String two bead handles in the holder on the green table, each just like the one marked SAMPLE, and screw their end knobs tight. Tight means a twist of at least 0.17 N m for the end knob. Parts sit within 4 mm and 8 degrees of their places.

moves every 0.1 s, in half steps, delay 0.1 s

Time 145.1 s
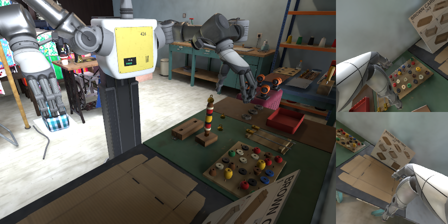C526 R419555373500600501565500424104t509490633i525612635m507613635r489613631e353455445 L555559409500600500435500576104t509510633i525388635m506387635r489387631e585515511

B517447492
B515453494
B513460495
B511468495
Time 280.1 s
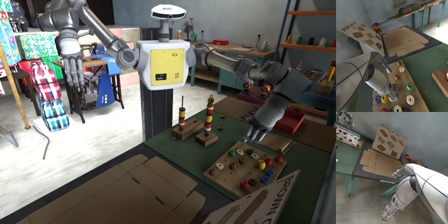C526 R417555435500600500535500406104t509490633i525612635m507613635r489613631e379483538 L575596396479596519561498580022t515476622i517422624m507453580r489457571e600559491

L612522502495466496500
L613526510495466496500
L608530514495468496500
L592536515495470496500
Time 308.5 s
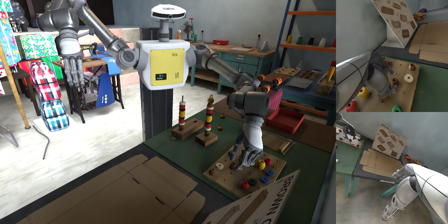C526 R417555436500600500535500406104t509490633i525612635m507613635r489613631e379483538 L563615388464593499496500600022t514476634i517423635m507453580r489457571e605580499

hold
L501498503
hold
Lt500498500
Lt501495500i500504500
L500498504
Lt501496500
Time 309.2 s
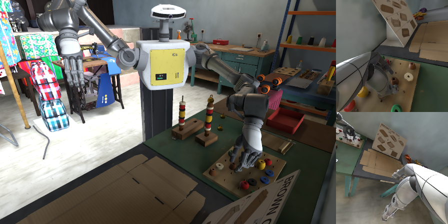C526 R417555436500600500535500406104t509490633i525612635m507613635r489613631e379483538 L563617388464593499496500600021t514476634i517423635m507453580r489457571e605580499

Lt501497500i500504500
Lt500497500i499504500
Lt500497500
Lt501497500i500504500
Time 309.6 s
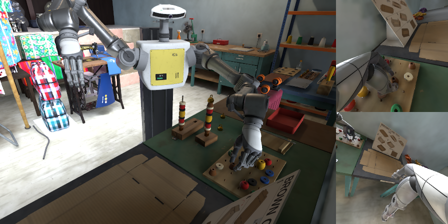C526 R417555436500600500535500406104t509490633i525612635m507613635r489613631e379483538 L563617388464593499496500600012t515470634i516429635m507453580r489457571e605580500

Lt500497500i500505500
Lt500497500
Lt500497500i500505500
Lt500501500i500501500
Lt500494498i501507498m500500499r500500499
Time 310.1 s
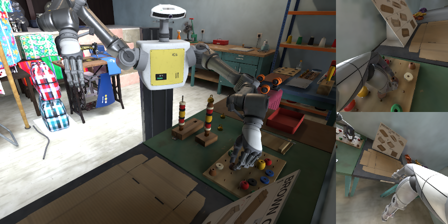C526 R417555436500600500535500406104t509490633i525612635m507613635r489613631e379483538 L563617388464593499496500600008t516467634i516433636m507453580r489457571e605580500

Lt501487496i502513495m500500497r500500497
Lt502482494i503517494
Lt502483495m500500496r500500497
Lt501483495m500500497r500500497
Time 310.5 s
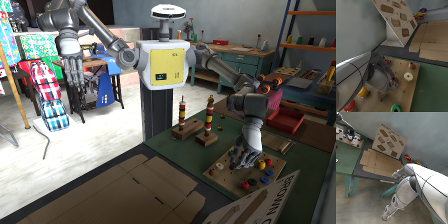C526 R417555436500600500535500406104t509490633i525612635m507613635r489613631e379483538 L563617388464593499496500600006t516466634i517435635m507453578r489457569e605580500

Lt501483495m500500497r500500497
Lt501483495m500500497r500500497
Lt501483495m500500497r500499497
Lt501483495m500500497r500499497
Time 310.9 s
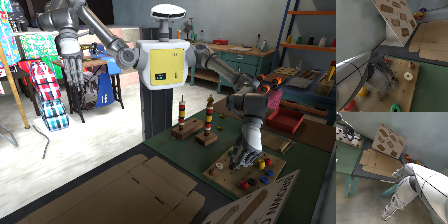C526 R417555436500600500535500406104t509490633i525612635m507613635r489613631e379483538 L563617388464593499496500600005t516465634i517435635m507453575r489456566e605580500

L501496503t501484495m500500497r500499497
L501486503t501484495m500500497r500499497
L501474503500502500500t501484495m500500497
L501466503t501484495m500499498r500499499
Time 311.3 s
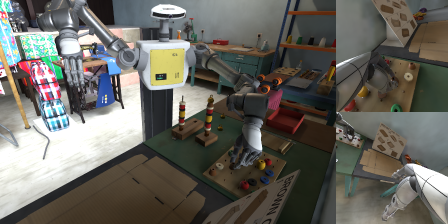C526 R417555435500600500535500406104t509490633i525612635m507613635r489613631e379483538 L563616388464593499496500600005t516465634i517435635m507453570r489455562e605580500

L498458504500502500500t501484495m500499498r500499499e503474495
L487444505500506500500t501484495m500499499e501462489
L473428509500510500500t501484495
L448418515500512500500t501484495
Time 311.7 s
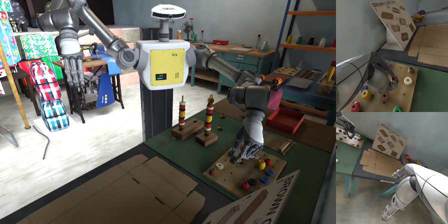C526 R417555436500600500535500406104t509490633i525612635m507613635r489613631e379483538 L561608389464593499498500600006t516465634i517435635m507452568r489454560e606575498

L430418522499512502500t501484495
L418426532500514500500t502484495
L416430542500514500500t502484495
L420434552500514500500t502484495
